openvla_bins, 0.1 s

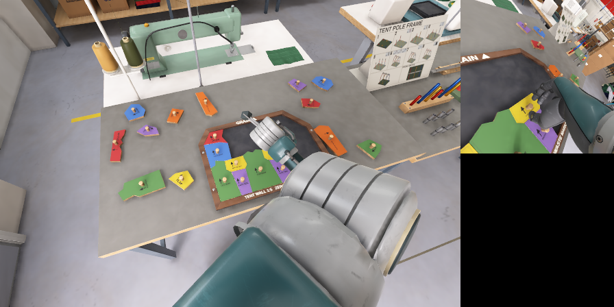R 170 -21 751, 0 51 86, 76 -56 33, 23, tips 15 28 124, 24 66 125, 5 66 125, -10 41 62, -22 40 55. Base. Head -44 59. Camera 698, 0 -51 -86

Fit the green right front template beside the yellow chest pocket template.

119 127 124 128 123 120 59 128 128 128 128 128 128 128 128 128 128 129 128 128 127 129 128 128 128 128 128
